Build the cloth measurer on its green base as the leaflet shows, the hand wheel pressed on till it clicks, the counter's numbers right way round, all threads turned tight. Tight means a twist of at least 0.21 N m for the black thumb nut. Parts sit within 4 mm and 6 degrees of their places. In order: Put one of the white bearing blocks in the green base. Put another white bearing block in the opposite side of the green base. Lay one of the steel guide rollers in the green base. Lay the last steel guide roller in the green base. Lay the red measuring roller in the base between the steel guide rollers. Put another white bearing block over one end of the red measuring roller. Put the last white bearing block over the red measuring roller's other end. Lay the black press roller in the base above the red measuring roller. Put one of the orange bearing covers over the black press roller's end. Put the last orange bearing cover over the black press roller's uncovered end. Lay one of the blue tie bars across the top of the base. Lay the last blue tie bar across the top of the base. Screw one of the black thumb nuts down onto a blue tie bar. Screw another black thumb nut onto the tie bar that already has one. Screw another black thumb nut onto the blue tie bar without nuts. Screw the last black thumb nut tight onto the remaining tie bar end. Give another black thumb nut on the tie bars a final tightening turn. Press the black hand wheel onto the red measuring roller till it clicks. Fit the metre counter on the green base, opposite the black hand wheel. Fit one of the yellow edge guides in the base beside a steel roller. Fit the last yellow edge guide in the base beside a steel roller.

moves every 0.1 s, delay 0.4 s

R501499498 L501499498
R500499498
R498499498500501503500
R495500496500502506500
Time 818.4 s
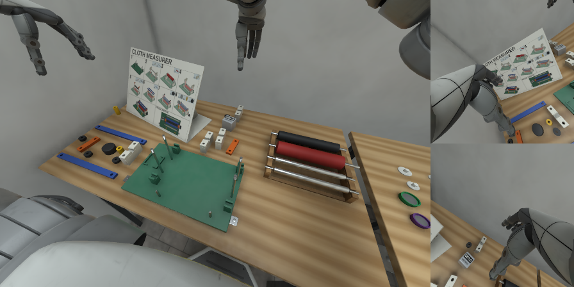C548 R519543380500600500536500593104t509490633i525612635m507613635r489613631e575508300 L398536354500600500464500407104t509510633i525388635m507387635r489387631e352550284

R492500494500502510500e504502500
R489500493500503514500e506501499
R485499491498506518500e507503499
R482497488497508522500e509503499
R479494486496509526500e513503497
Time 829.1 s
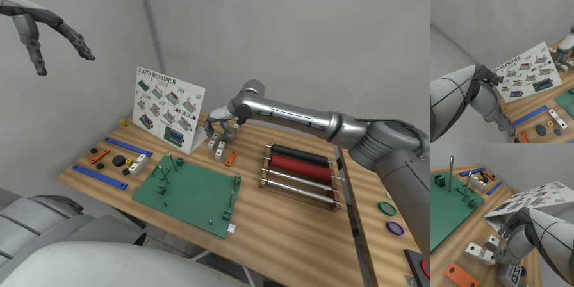C548 R501611366500600500407500536040t514523634i525579635m506579635r489579631e592562301 L398536354500600499464499407104t509510633i525388635m507387635r489387631e351550284

R529496536
R526498532
R518505520
R509510508501500499500
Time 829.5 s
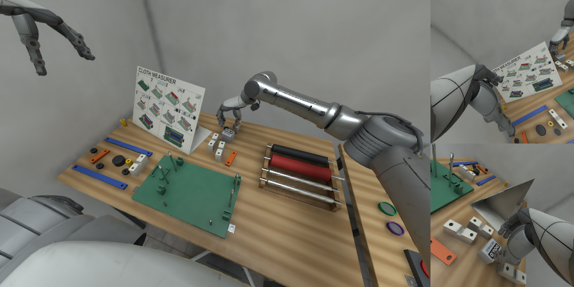C548 R515610383500600500407500536040t514523634i525579635m506579635r489579631e587560304 L397536354500600500464499407104t509510633i525388635m507387635r489387631e351550284

R503507501
R501501499
hold
hold
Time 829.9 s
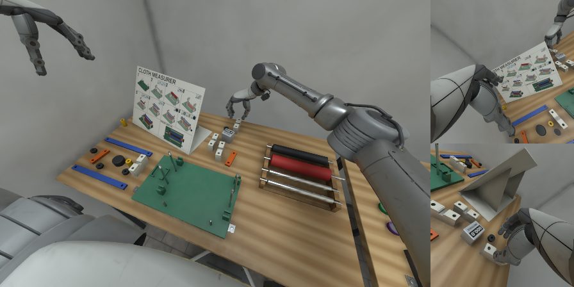C548 R524612395499600500407500536040t514523634i525579635m506579635r489579631e579560306 L397536354500600499464499407104t509510633i525388635m507387635r489387631e352550284

R500510498
R499520499500499500500
R499523499e486508503
R499521498
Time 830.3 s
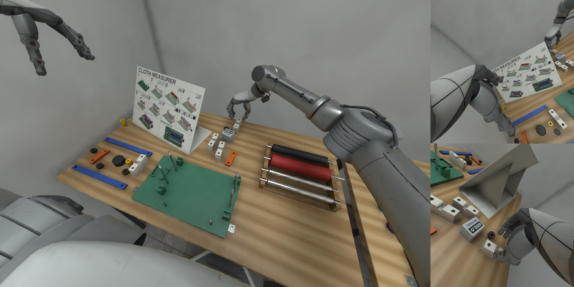C548 R524613395500600500407500536040t514523634i525579635m506579635r489579631e579560306 L397536354500600499464499407104t509510633i525388635m507387635r489387631e352550284

R500518498
R501514497
R500507497
R500502498
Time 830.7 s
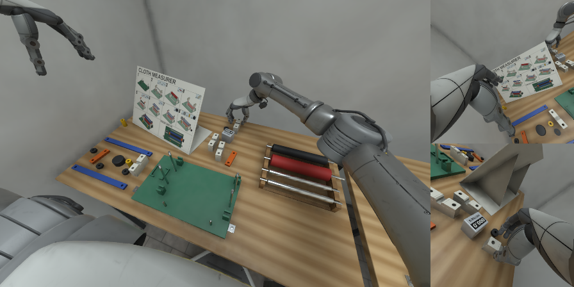C548 R524622395500600500406500535040t514523634i525579635m506579635r489579631e576564306 L397536354500600499464499407104t509510633i525388635m507387635r489387631e352550284

hold
Rt500502500i500499500m500499500r500498500
Rt501506500i500495500m500495500r500495500
Rr500495500
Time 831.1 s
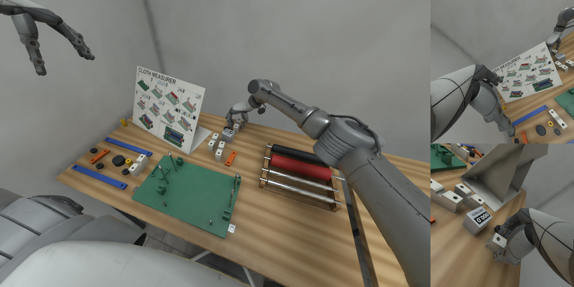C548 R524627395500600500406500535040t514523634i525579635m506579635r489579631e575567306 L398536354500600499464499407104t509510633i525388635m507387635r489387631e351550284

Rt501504500i500495500m500495500r500495500
Rt501504500i500495500m500495500r500495500
Ri500495500m500495500r500495500
Rt501503500i500495500m500495500r500495500
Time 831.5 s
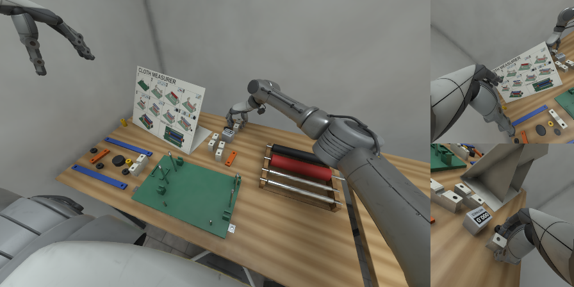C548 R524627395500600500406500535031t515527634i525575635m506575635r489575631e575567306 L398536354500600499464499407104t509510633i525388635m507387635r489387631e352550284

Rt501504500i500495500m500495500r500495500
Rt500499500i500499500m500495500r500495500
Rt501507498i499496499m500499499
Rt502522493i498490496m500497498r500497499
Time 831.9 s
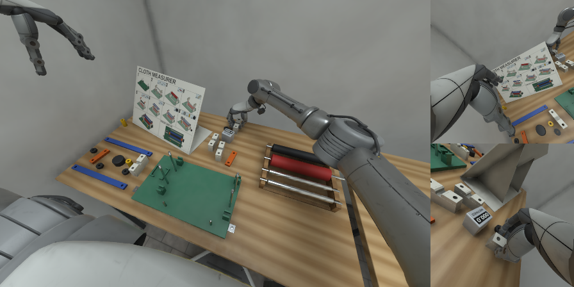C548 R524627395500600500406500535023t515530634i525569635m506569635r489569631e575567306 L398536354500600499464499407104t509510633i525388635m507387635r489387631e352550284

Rt504535486i498483493m500493496r500496498
Rt504536485i498481492m500491496r500495498
Rt504534485i498480492m500490496
Rt504534485
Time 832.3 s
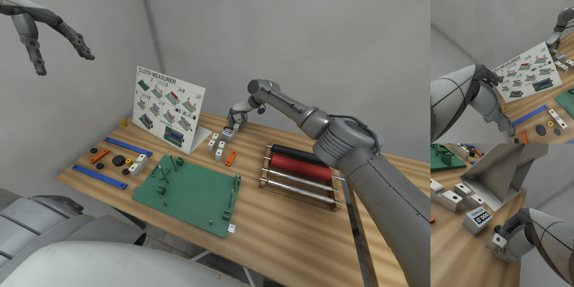C548 R524627395500600500406500535020t515531634i525567635m506567635r489566632e575567306 L398536354500600499464499407104t509510633i525388635m507387635r489387631e352550284

Rt504534485
Rt504534486
Rt504534486
Rt504534486r500494498
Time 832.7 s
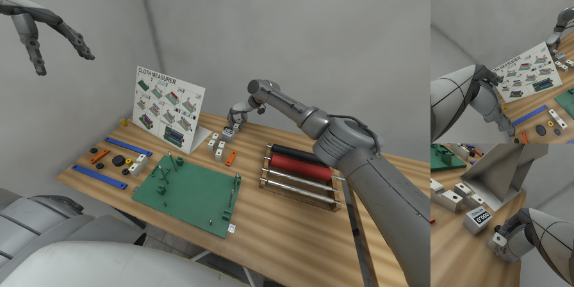C548 R524627395500600500406500535018t516533633i526567635m507567635r489566632e575567306 L398536354500600499464499407104t509510633i525388635m507387635r489387631e352550284

R501498498t504534485
R501498497t504534485
Rt504534485
Rt504534486
Rt504534486
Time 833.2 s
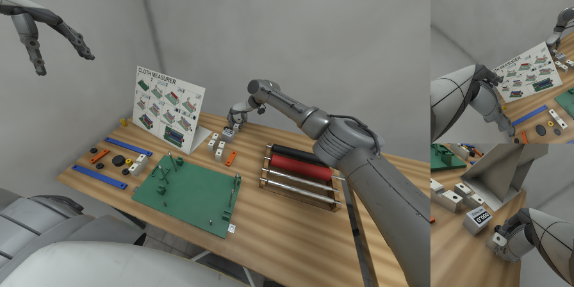C548 R524627395500600500406500535018t516533634i526567635m507567635r489566632e575567306 L398536354500600499464499407104t509510633i525388635m507387635r489387631e352550284

Rt504534486
R500490497t504534486
R501476494t504534486
R504464487t504534486
R507460476t504534486
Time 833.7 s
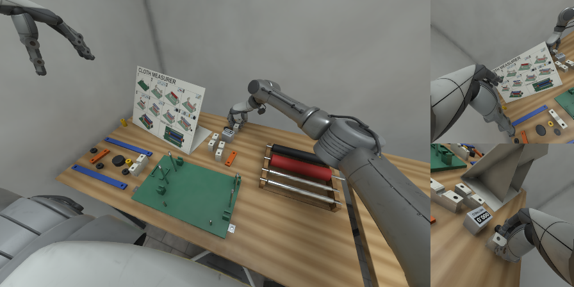C548 R524627395500600500406500535018t516533634i526567635m507567635r489566632e575567306 L397536354500600499464499407104t509510633i525388635m507387635r489387631e352550284

R507464473t504534486e534483491
R505473477t504534486
R503483485499500500500t504534486
Rt504534486
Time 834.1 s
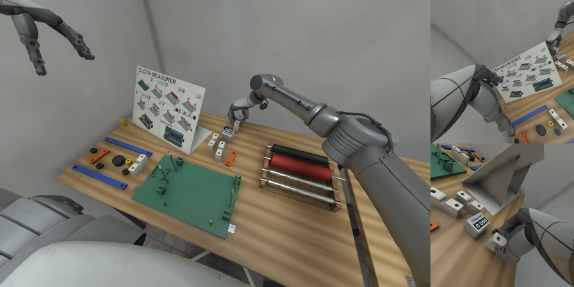C548 R525616391500600501406500535018t516533634i526567635m507567635r489566632e586562303 L398536353500600499464499407104t509510633i525388635m507387635r489387631e352550284

Rt504534486
Rt504534486
Rt504534486
Rt504534486r500493497 L507503502
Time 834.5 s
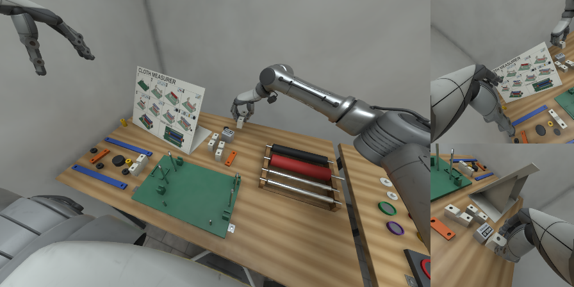C548 R526606384501600501407500536018t516533634i526567635m507567635r489566632e594558301 L397536354500600499464499407104t509510633i525388635m507387635r489387631e351550284

Rt504534486 L516513509
Rt504534486 L525522516
Rt504534486r500494498 L531528520501500500500
Rt504534486 L529526519
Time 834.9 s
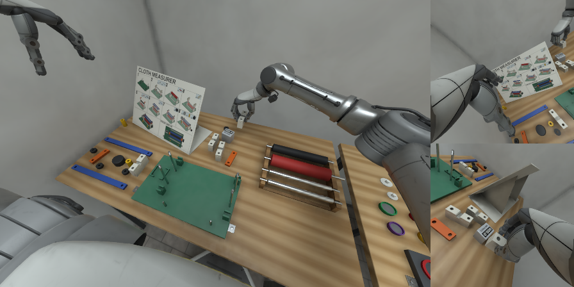C548 R526606384500600500407500535018t516533634i526567635m507567635r489566632e594558301 L398536354500600499465499407104t509510633i525388635m507387635r489387631e352550284

Rt504534486 L523520514
Rt504534486 L515512507
Rt504534486 L507505501
Rt504534486
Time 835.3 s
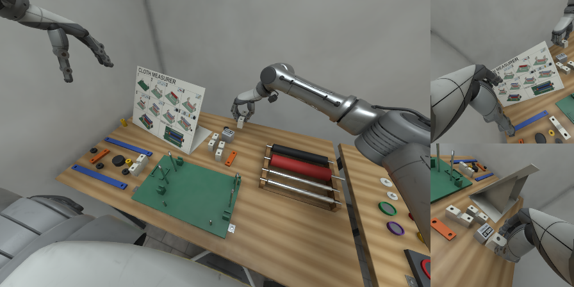C548 R526606384500600500406500535018t516533634i526567635m507567635r489566631e594558301 L409546362499600499465499406104t509510633i525388635m507387635r489387631e352547285

Rt504534486
Rt504534486
Rt504534486
Rt504534486
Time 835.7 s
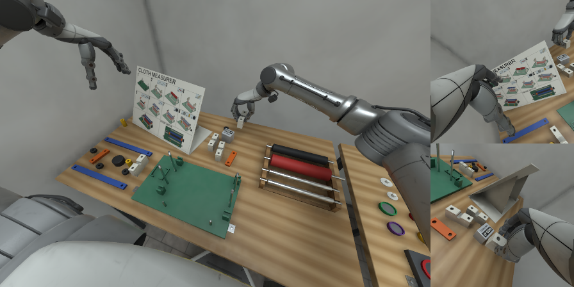C548 R526606384500600500406500535018t516533634i526567635m507567635r489566631e594558301 L414551365499600500464500407104t509510633i525388635m507387635r489387631e352546286

Rt504534486 L501498497
Rt504534486 L501497497
Rt504534486
Rt504534486
Rt504534486
Rt504534486
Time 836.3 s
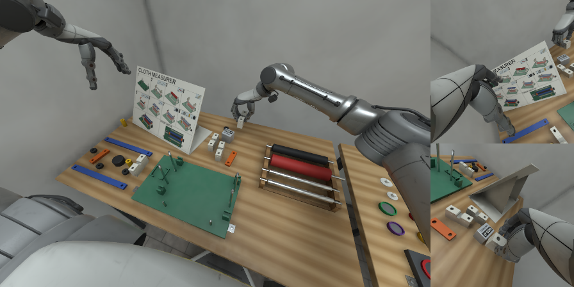C548 R526606384500600500406500535018t516533634i526567635m507567635r489566631e594558301 L414551365500600500465500407104t509510633i525388635m507387635r489387631e352546286

Rt504534486 B495500500
Rt504534486 B485500500
Rt504534486 L500498496 B472500500
R499495494t504534486 B460500500
Rt504534486 B450500500
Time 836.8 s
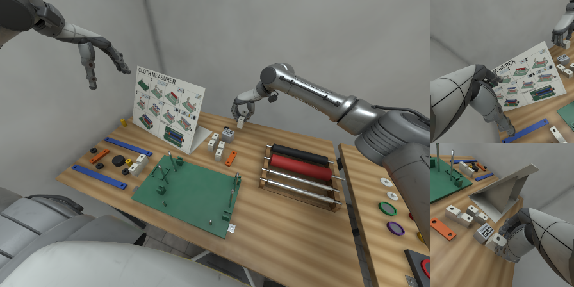C548 R526607383500600500406500535018t516533634i526567635m507567635r489566631e593557300 L414551365500600500465500406104t509510633i525388635m507387635r489387631e352546285

Rt504534486 B443500500
Rt504534486 B439500500
Rt504534486i497481493r500493497 B437500500
Rt504534486 B438500500
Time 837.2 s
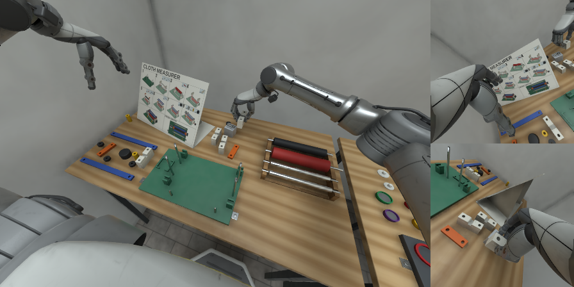C548 R526606383500600500406500535018t516533634i526567635m507567635r489566631e594557300 L413551364500600500465500406104t509510633i525388635m507387635r489387631e352546285

Rt504534486 B442500500
Rt504534486r500494498 B448500500
Rt504534486 B456500500
Rt504534486 B467500500
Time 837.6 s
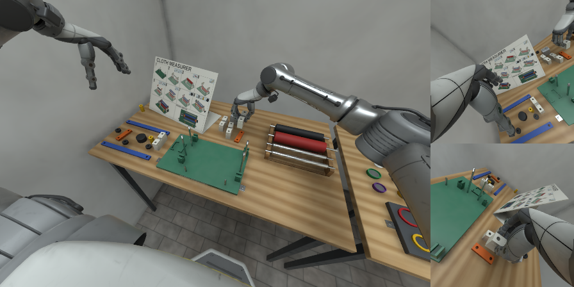C548 R526606384500600500407500535018t516533634i526567635m507567635r489566631e594558301 L414551365500600500465500407104t509510633i525388635m507387635r489387631e352546286

Rt504534486 B479500501
Rt504534486
Rt504534486
Rt504534486
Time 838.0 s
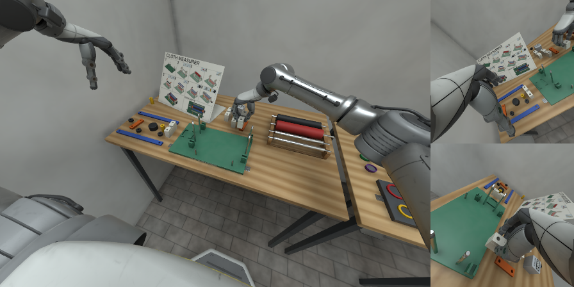C547 R527606384501600500406500535018t516533634i526567635m507567635r489566631e594558303 L414551365500600500465500406104t509510633i525388635m507387635r489387631e353545287

Rt504534486
Rt504534486
Rt504534486
Rt504534486
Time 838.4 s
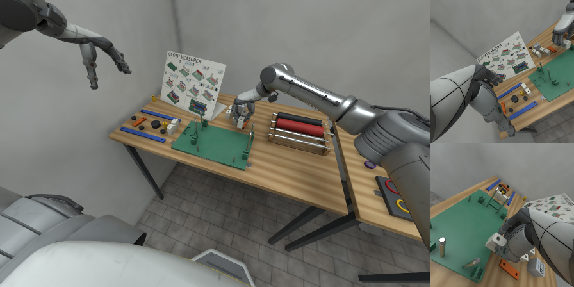C548 R526607384500600500407500535018t516533634i526567635m507567635r489566631e593558301 L414551365500600500465500406104t509510633i525388635m507387635r489387631e352545285

Rt504534486
Rt504534486
Rt504534486
R501496498t504534486
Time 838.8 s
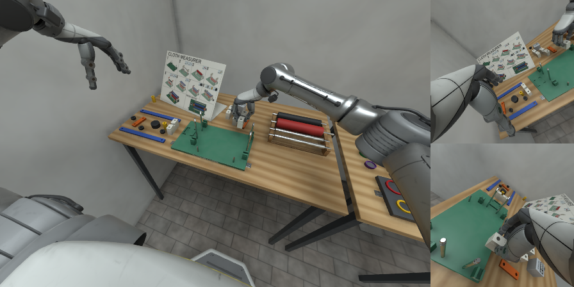C548 R526606384500600500406500535018t516533634i526567635m507567635r489566631e594558301 L414551365500600500465500407104t509510633i525388635m507387635r489387631e352546286

R502485499t504534486
R503474498t504534486
R505470486t504534486
R507470472t504534486
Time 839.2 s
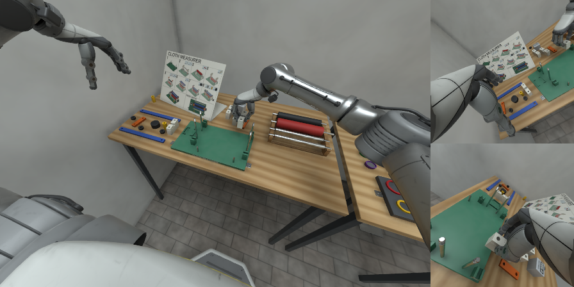C548 R526606384500600500406500535018t516533634i526567635m507567635r489566631e594557301 L414551365500600500465500406104t509510633i525388635m507387635r489387631e352546286

R510474463t504534486
R511480459500499501500t504534486e533490480
R510484459t504534486e529491481
R508486462499499500500t504534486
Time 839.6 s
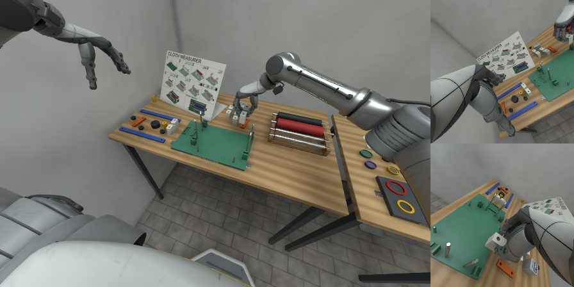C548 R528594378501600500406500535018t516533634i526567635m507567635r489566631e600552298 L414551365500600500465500407104t509510633i525388635m507387635r489387631e353546285

R506495473t504534486
R504503485t504534486
R502505493t504534486
Rt504534486
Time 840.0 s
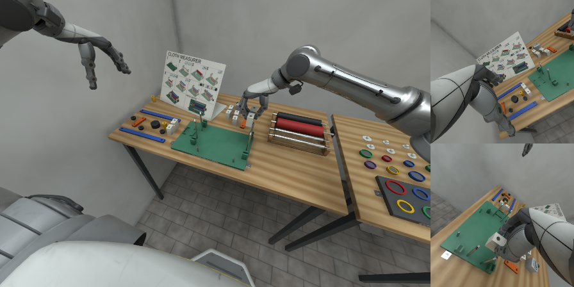C548 R532587362500600501406500534018t516533634i526567635m507567635r489566631e613548290 L414551365500600500465500407104t509510633i525388635m507387635r489387631e352546286

Rt504534486m499490496
Rt504534486
Rt504534486
R500501499t504534486r501493497
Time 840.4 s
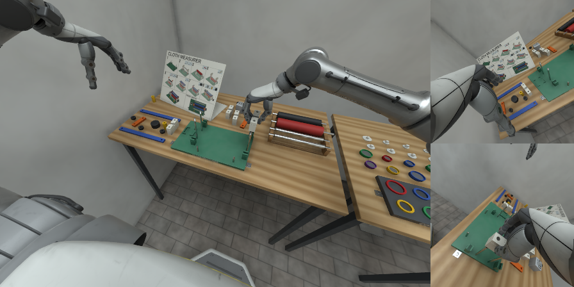C548 R533588358500600500406500534018t516533634i526567635m507567635r489566631e616549287 L414551365500600500465500406104t509510633i525388635m507387635r489387631e352546286

R500503501500499500500t504534486
R500505501t504534486
R501505500t504534486m499491496r500494498
R501504499501500501500t504534486
R501504498t504534486
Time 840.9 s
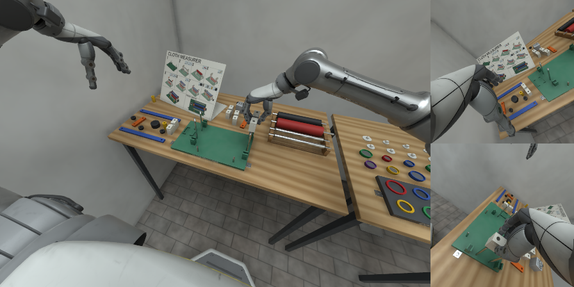C548 R533589359500600500406500534018t516533634i526567635m507567635r490566631e615549288 L414551365500600500465500406104t509510633i525388635m507387635r489387631e352546286

R501504498t504534486i496480492
R501504499t504534486
R500505499t504534486
R501505498t504534486
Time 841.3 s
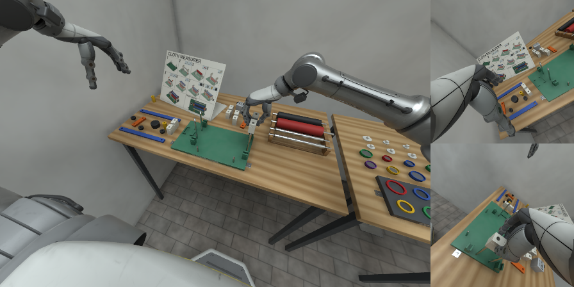C548 R533592359499600501406499533018t516533634i526567635m506567635r490566631e616551288 L414551365500600500465500406104t509510633i525388635m507387635r489387631e352546286

R501505498t504534486
R501505498t504534486
R501505498t504533486
R501503499t503533486
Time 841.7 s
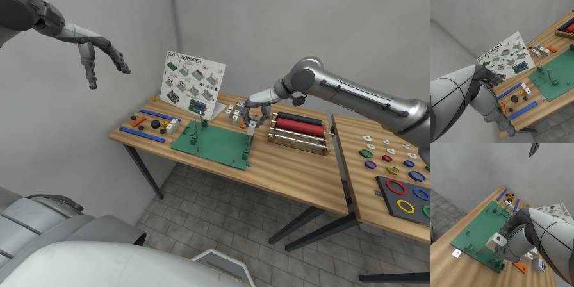C548 R533594359499600501406499533018t516533634i524567635m506567635r490566631e616553288 L414551365500600500465500406104t509510633i525388635m507387635r489387631e352546286

R501503498t503533486
R501503498t503533486
Rt503533486
Rt503534486
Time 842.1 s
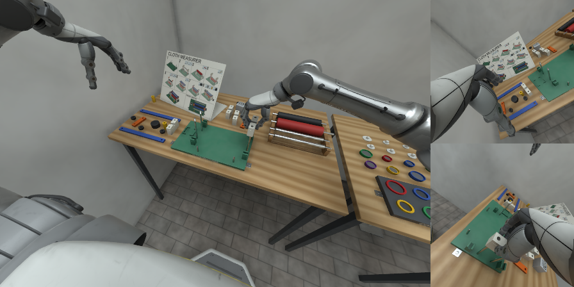C548 R533596359499600501406499533018t516533634i524567635m506567635r490566631e616554288 L414551365500600500465500406104t509510633i525388635m507387635r489387631e352546286

R501504499t503534486
R501513499t503533486
R501524499500500500500t503534486r499495498
R501531499t503533486i499480493
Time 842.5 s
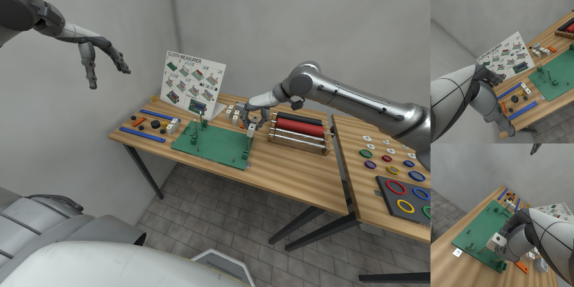C548 R533596359499600501406499533018t516533634i524567635m506567635r490566631e616554288 L414551365500600500465500406104t509510633i525388635m507387635r489387631e352545286

R501534499t503533486
R501535498t503533486e497518499
R501532498t503534486i497481492
R501526498t503534486
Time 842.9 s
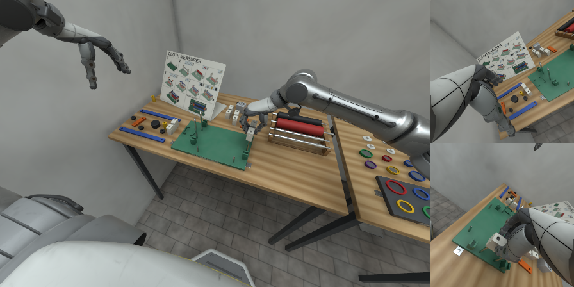C548 R533606359500600501405499533018t516533634i524567635m506567635r489566631e616560287 L414551365500600500465500406104t509510633i525388635m507387635r489387631e352545286

R501520499t501523492i498487495m500494498r500496499
R500510499t500505499i500497500m500498500r500499500
Rt500499500i501500500m500501500r500501500
R501499498i500501500
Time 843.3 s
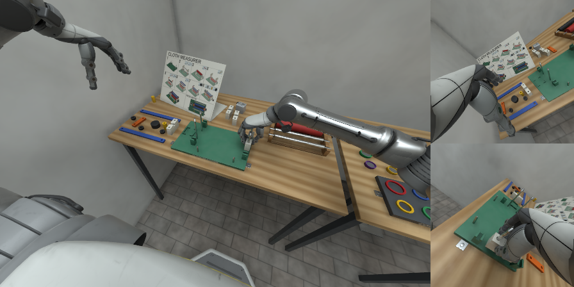C548 R533620359499600501406499533018t516533634i525567635m506567635r489566631e615568286 L414551365500600500465500407104t509510633i525388635m507387635r489387631e352546286

Rt500500499m500501499r500501500
Ri500501500m500501500r500501500
Rt500498500i500504500m500503500r500504500
R501499499500500500500t499494500i500508500m500507500r500508500
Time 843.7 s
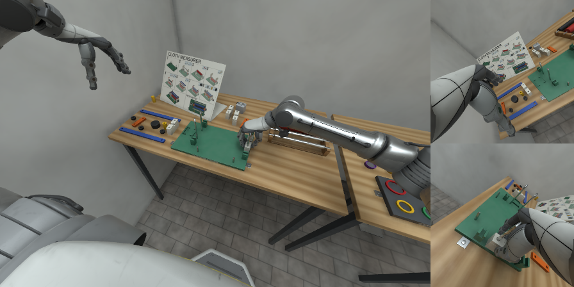C548 R533623359499600501406499533022t515530634i526568636m506568635r489568631e614569286 L414551365500600500465500406104t509510633i525388635m507387635r489387631e352546286

Rt499492500i499509499m500509500r500510500
Rt499495501i499506500
hold
hold
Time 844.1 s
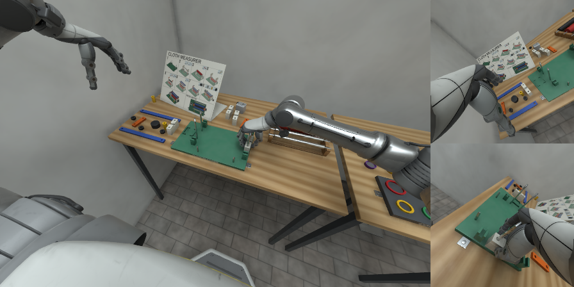C548 R533623359500600500406500533028t515528634i526573636m506572635r489572631e614569286 L414551365500600500465500406104t509510633i525388635m507387635r489387631e352546286

hold
hold
hold
hold
R500500499
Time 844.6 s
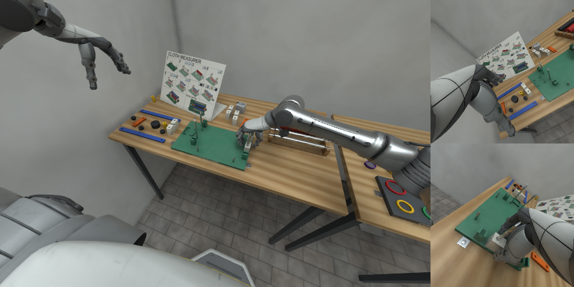C548 R533623359500600500406500533040t514523635i525579636m506579635r489579631e614569286 L414551365500600500465500406104t509510633i525388635m507387635r489387631e352546286

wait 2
R501484499 L504506502500505500500t500499500i500501500m500501500r500501500
R501467499 L507514506501511500500t501496501i500504501m500504500r500504500
R500455499 L509519508501515500500t501493500i500507500m500508500r500508500
R500449498 L510521509500518500500t501491500i500509500m500510500r500510500
R502446498e501466504 L510522510500518500500t502490500i500510500m500510500r500510500
R507449499e502470501 L510523510500518500500t502490500i500510500m500510500r500510500
R524464499500501500500e509481494 L511523510501518499500t502490500i500510500m500511500r500510500
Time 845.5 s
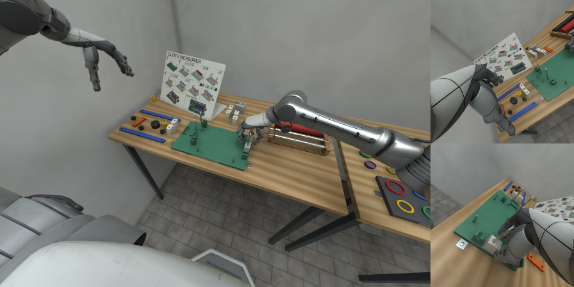C548 R533614359500600500406499533040t514523635i525579636m506579635r489579631e615563287 L415555367500600501455500411101t509507634i525391636m507390635r489390631e352547286

R542481498e517491485 L512522510501518499500t502490500i500510500m500511500r500511500
R552494498499501500500e520499481 L511522511500518500500t502489500i500510500m500511500r500511500
R554499498499501500500e519499481 L511521511501518500500t502489500i500511500m500510500r500511500
R552504497499501500500 L510525510501518500500t500497500i500502500m500501500r500505500
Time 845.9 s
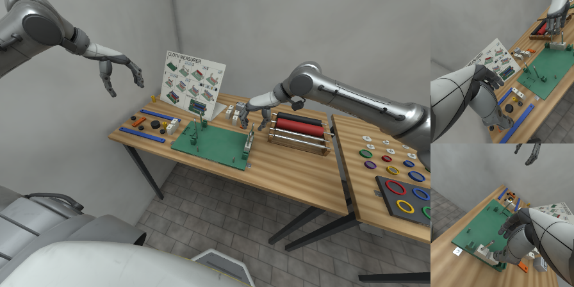C548 R535593359500600501406499533040t514523635i525579636m506579635r489579631e618551286 L420566372499600500432499427074t511494634i525404636m506403635r489403631e354547289

R548501498 L509522510500518500500t501480497i499512498m500506499r500505500
R538501498500501499500 L509523510500518499500t500501500i500503500m500503500r500502500
R527500499 L510523510500518499500t500500501i500503500m500505500r500503500
R514500499 L511523510500518500500t500494500i500504500m500502500
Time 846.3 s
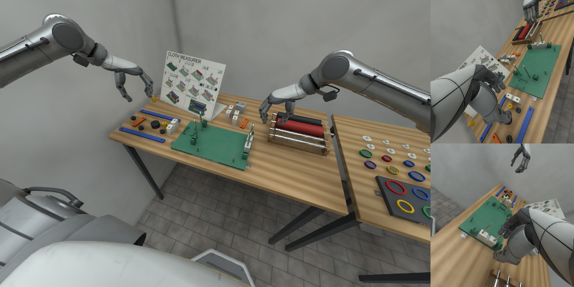C548 R557589359499600500406499535040t514523635i525579636m506579635r489579631e627549277 L424575378500600500414500449048t513481634i525417636m506417635r489417631e356544295

R505500498 L511523511501518501500t502473493i499514497m500507498
L511523511501518500500t500498500i501500500m500501500
L511522510500518500500t498511502i501493501m500498501
L511522510500518501500
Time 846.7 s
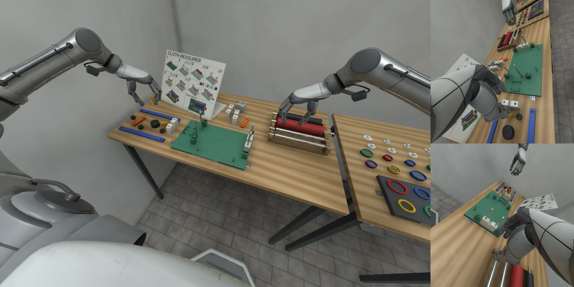C548 R572589358500600500407500536040t514523635i525579636m506579635r489579631e630550272 L428586383501600500403500474040t514478634i524422635m506421635r489420631e362556306

L511522510500518501500
L510522510500517500500
L509521509501516500500
L507521505501511500500
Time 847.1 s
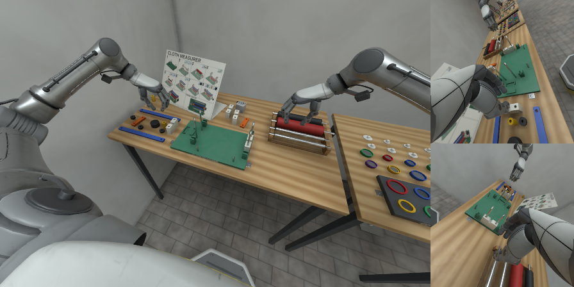C548 R572589358500600500407500536040t514523635i525579636m506579635r489579631e630550272 L433596388500600500400500502034t515473634i525423635m506422635r489421631e372566317

L504519502500505501500
L501511500500502501500
hold
hold
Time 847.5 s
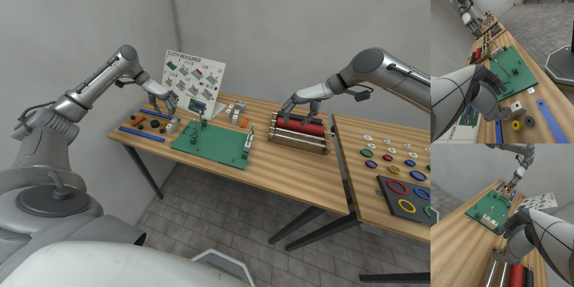C548 R572589358500600500407500536040t514523635i525579636m506579635r489579631e630550272 L437606392501600500404501527039t514477634i525421635m506421635r489421631e381572324

hold
L501509499
L500520499501500500500
L500523499
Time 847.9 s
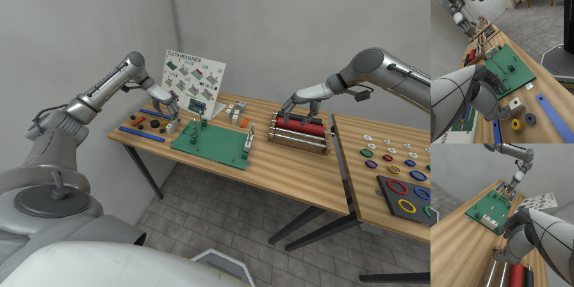C548 R572589358500600500407500536040t514523635i525579636m506579635r489579631e630550272 L437611393500600500405500530039t514477634i525421635m506421635r489421631e382574325

L500520499
L500517498
L501514498
L501508498
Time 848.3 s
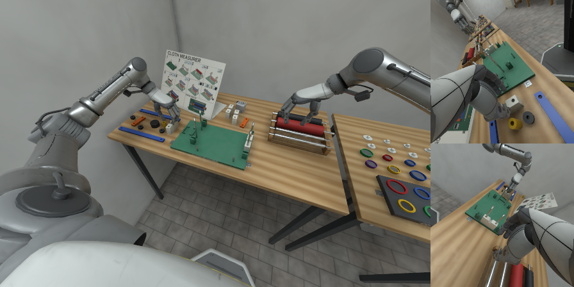C548 R572589358500600500407500536040t514523635i525579636m506579635r489579631e630550272 L437618393500600500405500530039t514477634i525421635m506421635r489421631e383577324

hold
hold
Lt501496500i500501500m500502500r500502500
Lt501493500i500505500m500505500r500505500
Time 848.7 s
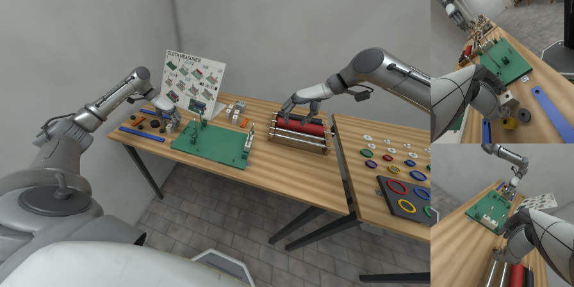C548 R572589358500600500407500536040t514523635i525579636m506579635r489579631e630550272 L437624393500600500405500530039t514477634i525421635m506421635r489421631e383580324

Lm500505500r500505500
Lt501495500i500505500m500505500r500505500
Lt501496500i500505500m500505500r500505500
Lt501496500i500505500m500505500r500505500
Lt501496500i500505500m500505500r500505500
